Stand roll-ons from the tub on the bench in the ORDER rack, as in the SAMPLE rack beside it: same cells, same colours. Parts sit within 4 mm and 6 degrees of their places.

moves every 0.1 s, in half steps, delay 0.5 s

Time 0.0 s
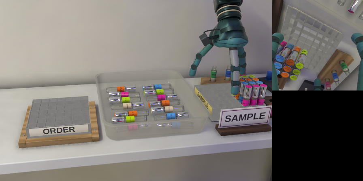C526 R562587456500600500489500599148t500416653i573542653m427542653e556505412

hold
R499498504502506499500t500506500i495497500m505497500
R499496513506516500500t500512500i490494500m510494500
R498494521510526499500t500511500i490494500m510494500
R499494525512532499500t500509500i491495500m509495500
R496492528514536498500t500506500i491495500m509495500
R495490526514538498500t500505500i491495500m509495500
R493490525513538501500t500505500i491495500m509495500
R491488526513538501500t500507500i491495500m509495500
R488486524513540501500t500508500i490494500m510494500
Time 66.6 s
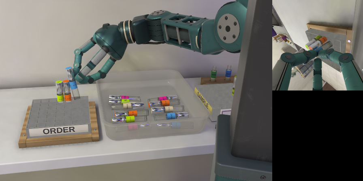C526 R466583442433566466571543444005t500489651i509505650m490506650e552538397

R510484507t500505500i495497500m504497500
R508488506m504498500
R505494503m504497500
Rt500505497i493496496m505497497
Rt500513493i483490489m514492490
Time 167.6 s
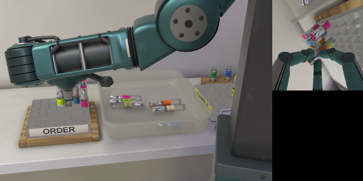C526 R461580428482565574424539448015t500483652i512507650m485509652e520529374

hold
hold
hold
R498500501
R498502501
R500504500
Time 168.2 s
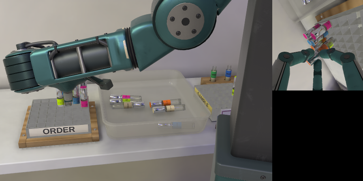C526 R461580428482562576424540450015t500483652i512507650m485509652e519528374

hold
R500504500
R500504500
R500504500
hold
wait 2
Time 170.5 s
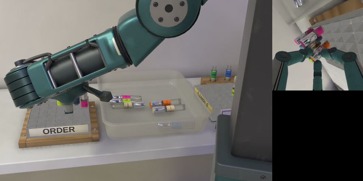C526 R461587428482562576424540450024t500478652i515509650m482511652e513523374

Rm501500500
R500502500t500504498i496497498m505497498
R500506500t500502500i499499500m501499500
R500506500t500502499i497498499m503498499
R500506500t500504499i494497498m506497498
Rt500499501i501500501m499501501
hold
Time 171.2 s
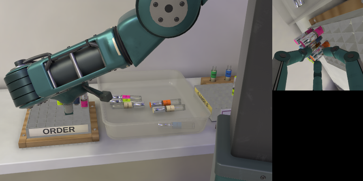C526 R461588428482562576424540450026t500478652i519511652m482511652e513523374

hold
Ri497498500m504498500
Ri496498500
Ri496498500m505497500
Ri496498500m504497500
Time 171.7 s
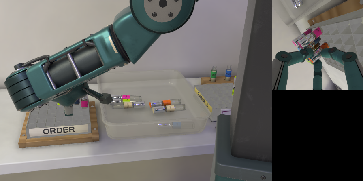C526 R461589428482562576424540450023t500480652i517510652m483510652e511522374

Ri496498500m505497500
Rt500503499i498499499m503498499
Rt500507497i495497496m506497496
Rt500509496i493496495m508495494
Rt500508497
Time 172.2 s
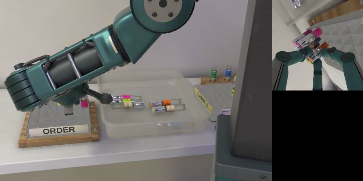C526 R461589428482562576424540450019t500479653i514508653m487508653e511522374

Ri496497498
R500496500i497498499
R500490500i499499500
R500482500i499499500m506495497
R500478500t500507497m506495497
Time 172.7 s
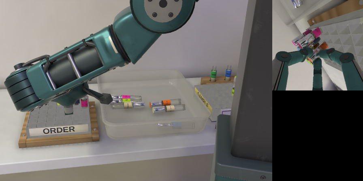C526 R461589428482562576424540450013t500480652i510506650m489507652e511522374

R500474500i500499500m506495497
R502472501i500499500m506495496
R502470501i500499500m506494496
R502472501i500499500m505494496
R502478499i500499501m505494497
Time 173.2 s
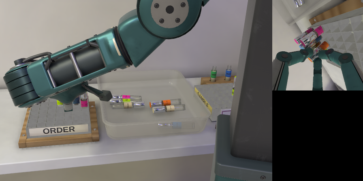C526 R460586427482562576424540449012t500480652i509505650m489506652e515525374

R500482500t500508497i500499501m505494497
R500488500t500507497i496498498m505494497
Ri497498498m505494497
Rm505494496
Ri499500499m506493496
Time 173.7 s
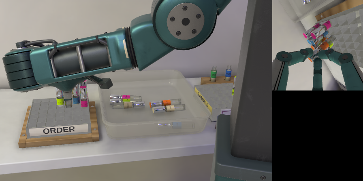C526 R461579428482562576424540449012t500480652i509505650m489506652e520528374

Rm506493496
Rm505493496
Rm505493496
Ri500500501m505493496
Rm505493496
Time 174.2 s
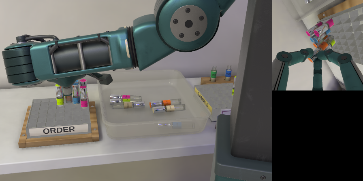C526 R461578428482562576424540449010t500481652i507504649m489506652e520529374

R499498504500498500500i501500500m505493496
R498498513498496499500m505493496
R499500517496494499500m505493496
R499500517494490500500m505493496
R499498513492488500500m505493496
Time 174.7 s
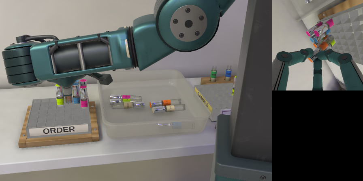C526 R461578428482562576424540450010t500481652i507504649m489506652e520529374

R501498510492488500500m505493497
R500500506496492499500m505493497
R500504506498496499500m505493497
R497504505t500507497i498499499m506493496
Rm506493496
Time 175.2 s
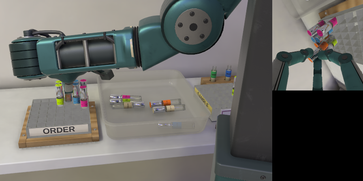C526 R460578431478565572427538443011t500481652i508504649m489506652e524531376

Rm506493496
Ri500500501m505492496
Rm505492496
R502500499m505492496
R502502499m505493496
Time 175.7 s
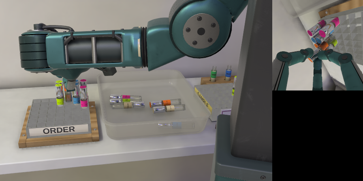C526 R460578432475568569430537439010t500481652i507504649m489506652e526532376

R500504500m505493496
R500504500i500500499m505493496
R499504498m505493496
R499506498m505493496
Ri499499500m505493497
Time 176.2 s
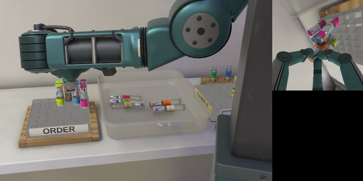C526 R460578432475567570430537439010t500481652i507504650m489506652e526532376

Rm505493497
Rm505493497
Rm505493497
Rm505493497
R502500499m505493496
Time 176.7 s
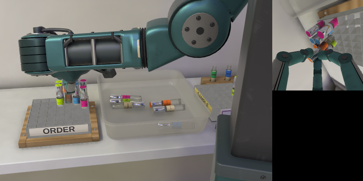C526 R460579432475567570430537439010t500481652i507504649m489506652e526532376

R502498499m505493496
R502496499m505493496
R501492502i499499499m505493496
Rm505493496
Rm505493496
Rm505493497
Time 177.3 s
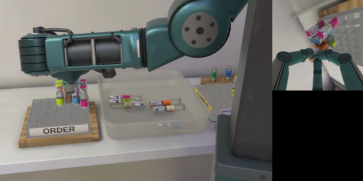C526 R460579432475567570430537439010t500481652i507504649m489506652e526532376

Rm505493497
R498500501m505493497
Rm505493496
Rm505493496
Rm505493496
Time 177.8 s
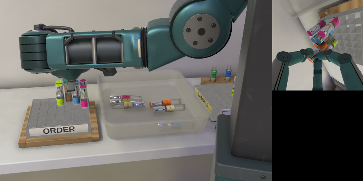C526 R460578432475567570430537439009t500481652i506504649m489506652e526532376

R498502499m505493496
R496502499m505493496
Rm505493496
Rm505493496
Rm505493496
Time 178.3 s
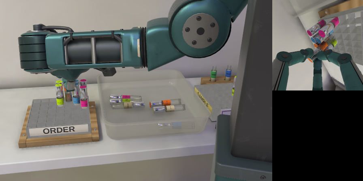C526 R460578432475567570430537439009t500481652i506504649m489506652e526532376

Rm505493497
Rm505493497
R502500499m505493496
Rm505493496
R501502498m505493496
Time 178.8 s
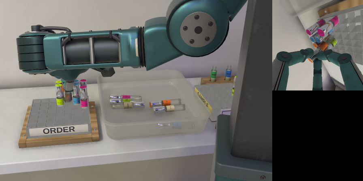C526 R459579432475567570430537439009t500481652i506504649m489506652e525531376

Rm505493496
R502504499m505493496
R500504500m505493496
R500504500m505493497
R500502500m505493497
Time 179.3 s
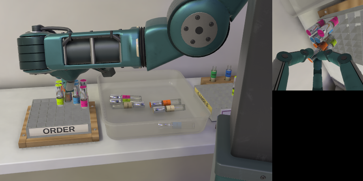C526 R459579432475567570430537439009t500481652i506504649m489506652e526532376

Rm505493496
Rm505493496
Rm505493496
Rm505493496
R500504500t499504498i501500500m503495498
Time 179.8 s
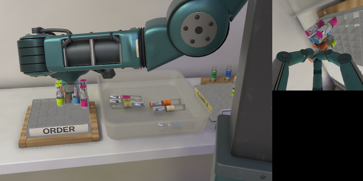C526 R459580432475567570430537439009t500481652i506504649m489507652e525531376

R500512500i502500500m503495498
R500518500t500503499i502501501m502496498
R500520500m503496498
R500514500t500502499m502498499
R500506500t500501500i499499499m501500500
Rt500499500i500500499m499500500
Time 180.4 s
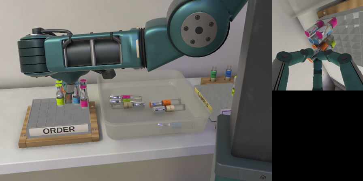C526 R459580432475567570430537439010t500481652i506504649m489507652e525531376

Rt500498500i501501500m498501500
Rt500498499i502501500
Rt500497500i503502501m497501500
Rt500495500i509505502m491505500
Rt500497500i510506502m491505500
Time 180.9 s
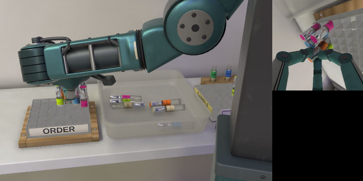C526 R459584432475567570430537439012t500480652i507504649m488507652e524531376

Rt500499500i509505502m494503500
Ri506503502
R500500500
Ri502501501
hold
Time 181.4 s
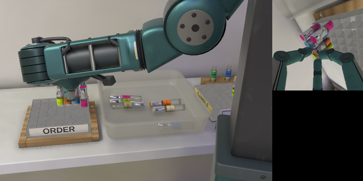C526 R459584432475567570430537439020t500476652i511507650m484509652e524531376

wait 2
R502494493
R504486486
R510474476499498498500
R515466473497496497500t500497500i503502500m497502500
R526464488490490488500t500491500i508505500m492504500
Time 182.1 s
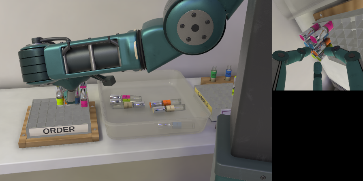C526 R459584432475567570430537439033t500475652i521512652m478512652e524531376

R535468513484484480500t500486500i512507500m488507500
R542478544483480476500t500484500i515509500m486508500
R546492566482480474500t500483500i516509500m485509500
R550504579482480474500t500483500i516509500m484509500
R555510582480480474500t500483500i516509500m484509500
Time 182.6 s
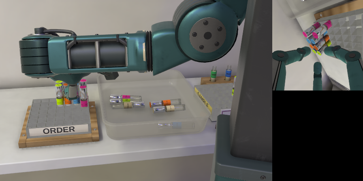C526 R462577427475570567433537436040t500471652i524514652m476514652e530534375

R562516578480478474500t500487500i512507500m487507500
R567520574482478474500
R569526568482478474500
R568530562482480474500
R560538551483480476500
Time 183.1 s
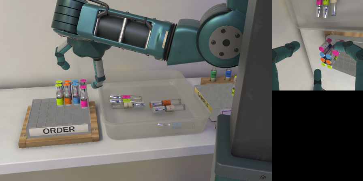C526 R473576440481584551452538421087t500447652i545526653m455526653e538537380

R548544538485482477500
R532548524486486481500
R516548514490488486500
R506532507
R502514499
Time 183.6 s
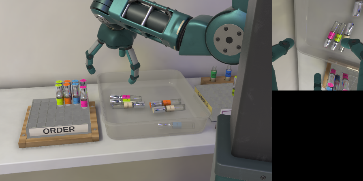C526 R490582458493594533476531408109t500437652i554531653m446531653e545538386

R500500500500500500500
hold
R500500500
hold
R500502500
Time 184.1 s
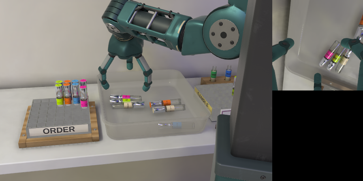C526 R496593462502597524490524403109t500437652i554531653m446531653e545538390

R499514502
R499528502502498499500
R499534502
R498532501500498500500
R498526501
R498518501
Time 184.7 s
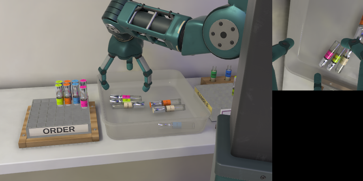C526 R496594462502597524490524403109t500437652i554531653m446531653e545538391

R500510500
hold
hold
Rt500505500i498499500m502499500
hold
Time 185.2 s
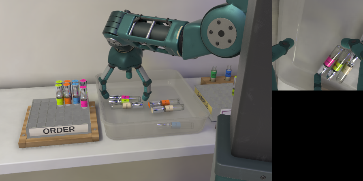C526 R496601463502597524491524403109t500437652i554531653m446531653e544537391

Rt500507500i493496500m507496500
Rt500506500i493496500m508496500
Rt500505500
Rt500503500i494497500m506496500
Rt500502500
R502496501t500495500i500500499m501500500
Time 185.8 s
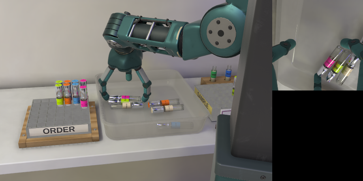C526 R496601463502597524491524403104t500441652i553530653m447531652e544537391

R509492502i501500500
R520492503
R530496504i499499500
R546498508i498499500
R559498508
R567498510i498499500
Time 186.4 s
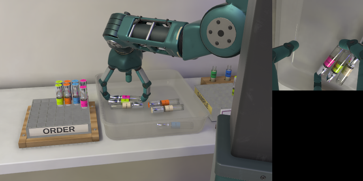C526 R496601463502597524491524403099t500445653i551530652m449529652e545538391

R569500509
R561500510i497498500
R550502507
R537502504
R526502503m502499501
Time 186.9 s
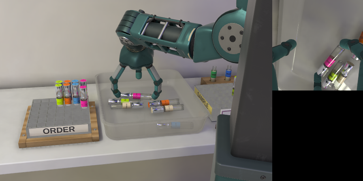C526 R506600464502597524491524403101t500442652i552530652m449529652e553540387

R515504502i497498501
R507504502t500496500i500500501m499500501
Rt500495500i503502501m497502500
Ri504502500
R500500500t500498500
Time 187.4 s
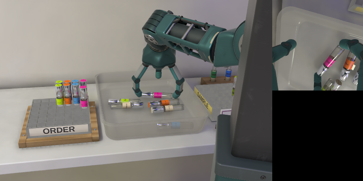C526 R520601466502597524491524403101t500442652i551529652m449530652e559541384

R500498500
R500484500
R500468500
R500458500
R502460499
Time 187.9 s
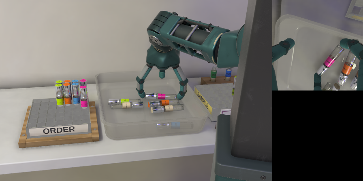C526 R521601466502597524491524403108t500438653i553531653m446531653e559541384

R500474500
R500490500
hold
R500500500
R500498500499500498500t500505500i498499500m502499500
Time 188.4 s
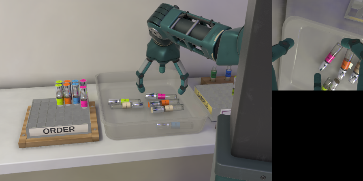C526 R521596466502597524491524403109t500437653i554531653m446531653e559541383

R498494501495496491500t500510500i494496500m506496500
R496490499489490484500t500512500i490494500m510495500
R494490500484484480500i490494500m510494500
R491496498481482476500i490494500m510494500
R489500497480480473500t500503500i490494500m510494500
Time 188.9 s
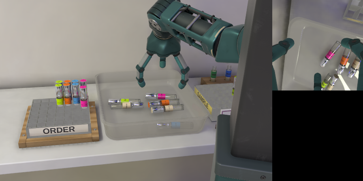C526 R521593466502597524491524403109t500437653i554531653m446531653e559541383

R488502495480480473500t500506500i490494500m510494500
R488504495480480473500t500511500i489494500m511494500
R489506497479480471500t500512500i489494500m511494500
R487508498479480471500t500512500i489494500m511493500
R486508496478480473500t500512500i489493500m511493500
